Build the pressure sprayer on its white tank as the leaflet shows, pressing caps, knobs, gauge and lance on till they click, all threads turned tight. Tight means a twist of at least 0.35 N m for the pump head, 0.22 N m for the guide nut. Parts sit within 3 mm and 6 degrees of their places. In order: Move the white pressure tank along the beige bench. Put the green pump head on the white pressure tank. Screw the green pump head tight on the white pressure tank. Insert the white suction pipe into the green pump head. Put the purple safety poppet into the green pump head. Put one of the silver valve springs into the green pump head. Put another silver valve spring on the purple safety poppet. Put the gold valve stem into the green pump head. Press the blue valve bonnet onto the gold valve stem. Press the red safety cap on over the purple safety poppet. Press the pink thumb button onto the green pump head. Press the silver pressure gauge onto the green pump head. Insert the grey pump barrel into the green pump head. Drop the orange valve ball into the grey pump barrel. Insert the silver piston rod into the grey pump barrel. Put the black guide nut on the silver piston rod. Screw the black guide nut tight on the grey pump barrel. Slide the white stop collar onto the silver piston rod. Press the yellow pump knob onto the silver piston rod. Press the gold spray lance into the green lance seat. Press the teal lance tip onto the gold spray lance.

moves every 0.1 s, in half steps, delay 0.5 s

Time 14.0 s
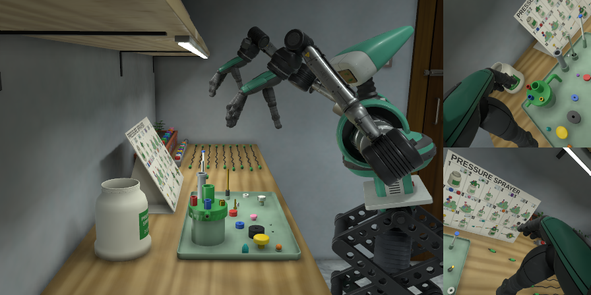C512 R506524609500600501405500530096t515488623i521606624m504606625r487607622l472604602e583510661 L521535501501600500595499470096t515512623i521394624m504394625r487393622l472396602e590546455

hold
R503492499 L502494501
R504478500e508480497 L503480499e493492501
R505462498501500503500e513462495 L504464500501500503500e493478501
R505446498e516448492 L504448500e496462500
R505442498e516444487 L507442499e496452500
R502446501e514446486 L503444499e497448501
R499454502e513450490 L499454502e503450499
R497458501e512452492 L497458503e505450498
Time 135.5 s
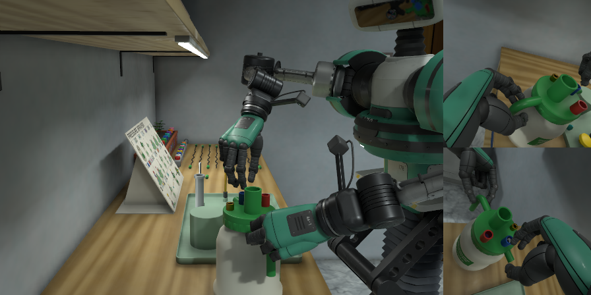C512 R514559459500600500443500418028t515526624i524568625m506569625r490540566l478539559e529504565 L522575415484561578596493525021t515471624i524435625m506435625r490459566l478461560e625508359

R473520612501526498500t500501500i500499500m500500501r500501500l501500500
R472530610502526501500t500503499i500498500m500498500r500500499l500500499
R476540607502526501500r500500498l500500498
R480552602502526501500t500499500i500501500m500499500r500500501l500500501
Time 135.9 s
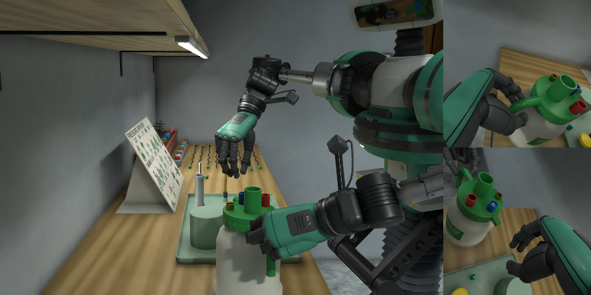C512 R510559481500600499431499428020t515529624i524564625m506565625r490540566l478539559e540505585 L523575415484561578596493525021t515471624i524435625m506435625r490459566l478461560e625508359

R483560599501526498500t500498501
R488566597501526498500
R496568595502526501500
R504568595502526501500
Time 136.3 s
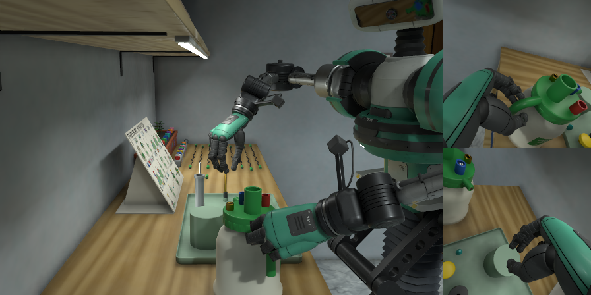C512 R504565504500600499419500442015t515532623i524562625m506564625r490540564l478539558e554510599 L523575415484561578596493525021t515471624i524435625m506435625r490459566l478461560e625508359

R511566595502526501500
R516562597500526500500
R523558598500526500500
R528552600500526500500
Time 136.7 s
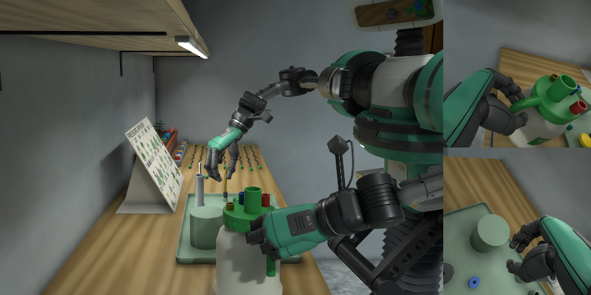C512 R502576521501600499411500455018t515530624i524563625m506564625r490540566l479539560e564513606 L523575415484561578596493525021t515471624i524435625m506435625r490459566l478461560e625508359

R532548602502526501500e576500514 Le501500498
R533542604502526501500e578498510
R533538598500524500500e573500506
R527536576500518500500
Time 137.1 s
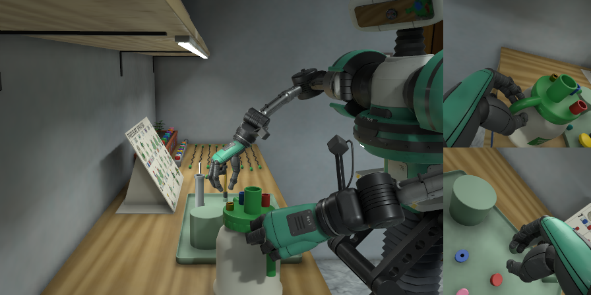C512 R504591543500600499403500474018t515530624i524563625m506564625r490540566l479539560e581515612 L523575415484561578596493525021t515471624i524435625m506435625r490459566l478461560e625508359

R518532546500512500500
R509520521
hold
hold
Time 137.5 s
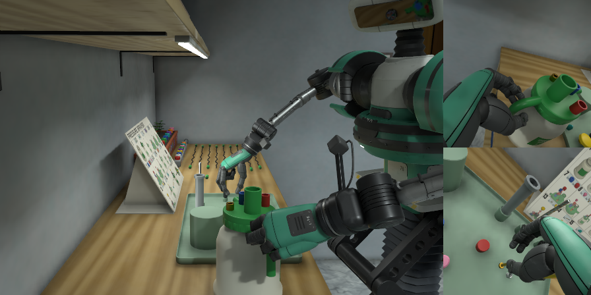C512 R511600564500600500400500492018t515530624i524563625m506564625r490540566l479539560e596514614 L523575415484561578596493525021t515471624i524435625m506435625r490459566l478461560e625508359

hold
hold
hold
R498498499
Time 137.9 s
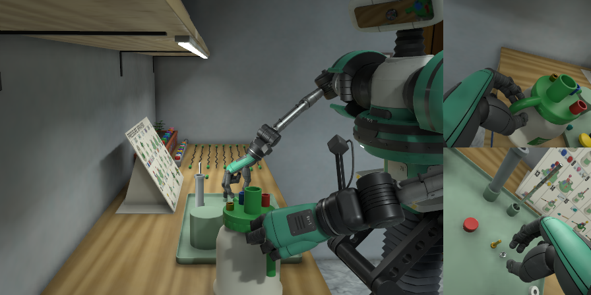C512 R513605570500600499400500497018t515530624i524563625m506564625r490540566l479539560e599514614 L522575415484561578596493525021t515471624i524435625m506435625r490459566l478461560e625508359

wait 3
R497510497
R497522492
R497534492502500501500
R497538492
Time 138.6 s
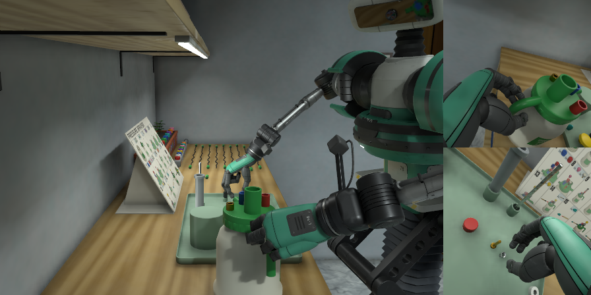C512 R513604570500600499400500497018t515530624i524563625m506564625r490540566l479539560e599514614 L523575415484561578596493525021t515471624i524435625m506435625r490459566l478461560e625508359

R497532497
R499524497
R500512500
hold
R502502501
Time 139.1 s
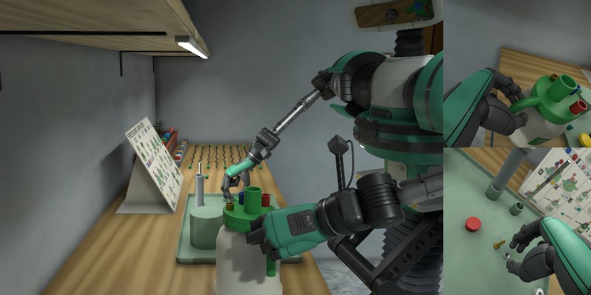C512 R512609569500600500400500497018t515530624i524563625m506564625r490540566l479539560e594515614 L523575415484561578596493525021t515471624i524435625m506435625r490459566l478461560e625508359

hold
hold
R502498501t500505500i500496500m500495500
R502494501
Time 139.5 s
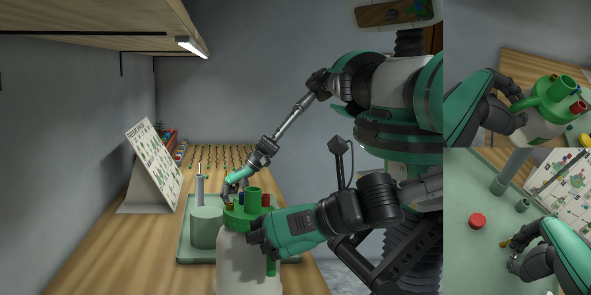C512 R512613568500600500400500497018t515530624i524563625m506564625r490540566l479539560e591516614 L523575415484561578596493525021t515471624i524435625m506435625r490459566l478461560e625508359

R500494500t500505500i500495500m500495500
Rt500504500i500495500m500495500
Rt500504500i500495500m500495500
Rt500504500i500495500m500495500
Rt500502499i500499499m500499499
Rt500505498i499499499m500499498r500500498l500500498
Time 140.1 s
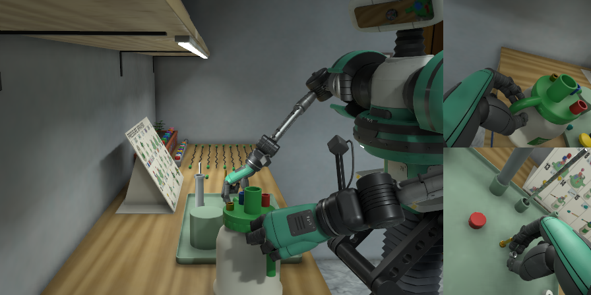C512 R512613568500600500400500497010t515535624i524560625m506559625r490540566l479539560e592516614 L523575415484561578596493525021t515471624i524435625m506435625r490459566l478461560e625508359

Rr500500497
Rt501506498i499497499m500497499r500500497l501500497
R500496500t501505499r500500497
R500488500
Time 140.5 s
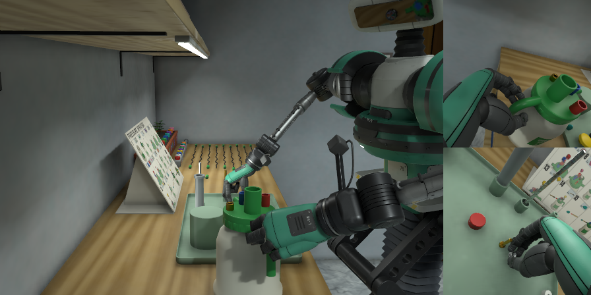C512 R512612568500600500400500497004t515537625i524555626m506555626r490540566l479539560e592516614 L523575415484561578596493525021t515471624i524435625m506435625r490459566l478461560e625508359

R500464500500494500500r500501498l500501498
R497438497501486498500
R490412487501474498500
R483398473498466499500
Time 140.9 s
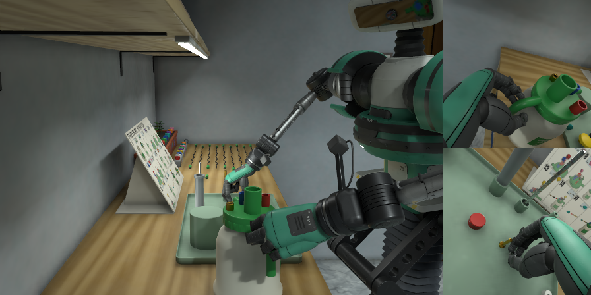C512 R512612568500600500400500497003t515538624i524556625m506556625r490540563l479539557e592516614 L523575415484561578596493525021t515471624i524435625m506435625r490459566l478461560e625508359

R471402454498460499500
R462418435498458499500
R458444413500458500500
R458468401500458500500
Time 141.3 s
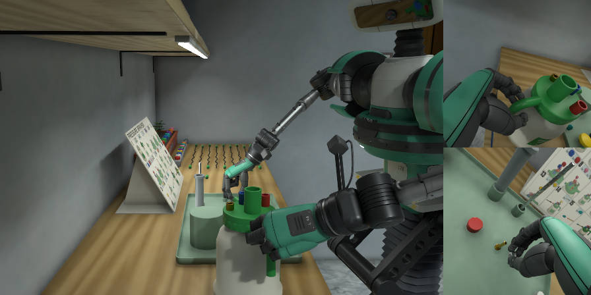C512 R512606568500600500400500493003t515537625i524556625m507555625r490541561l479540555e596514614 L522575415484561578596493525021t515471624i524435625m506435625r490459566l478461560e625508359

R467486389498458499500
R478496385498458499500
R494500383500460500500
R504498385500460500500e417508470
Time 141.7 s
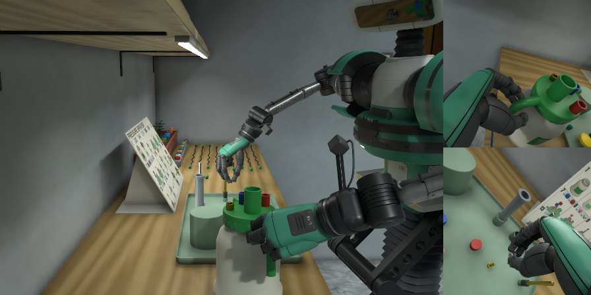C512 R507587560500600500405500468003t515537625i524556625m507555625r490541560l479540555e596512614 L523575415484561578596493525021t515471624i524435625m506435625r490459566l478461560e625508359

R515492385498460499500e423502466
R522484388497458501500e427500462
R530478389498458499500
R536472391500460500500
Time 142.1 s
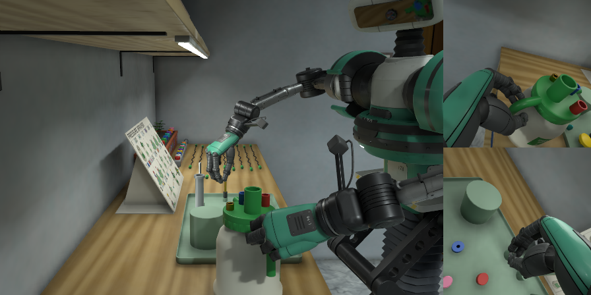C512 R500582535501600500421501439003t515537625i524556625m507555625r490541560l479540555e574516610 L523575415484561578596493525021t515471624i524435625m506435625r490459566l478461560e625508359

R537464394498460499500
R538462397498460499500
R537458399498458499500e436490439
R537454399498458499500e437486431
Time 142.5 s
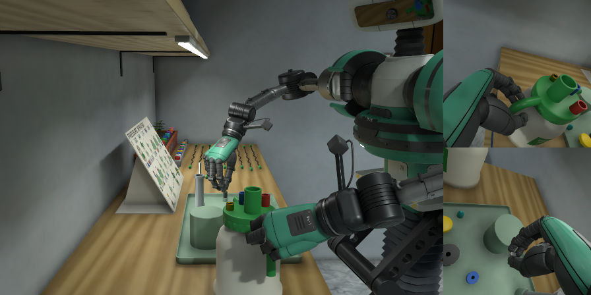C512 R503581512500600500442500419003t515537625i524556625m507555625r490541560l479540555e558516602 L523575415484561578596493525021t515471624i524435625m506435625r490459566l478461560e625508359

R535450398497460501500e440484424
R534450397497460501500
R529452397500460500500
R525450398500460500500
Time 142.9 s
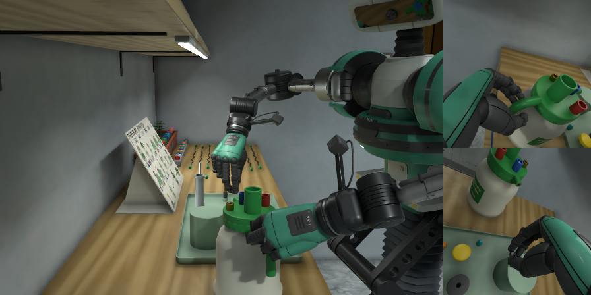C512 R511574491501600500467501406003t515537625i524556625m507555625r490541560l479540555e545515591 L523575415484561578596493525021t515471624i524435625m506435625r490459566l478461560e625508359

R522452394498460499500
R518460397498460499500e467492391
R512482418498468499500e478498411
R504502448498480499500
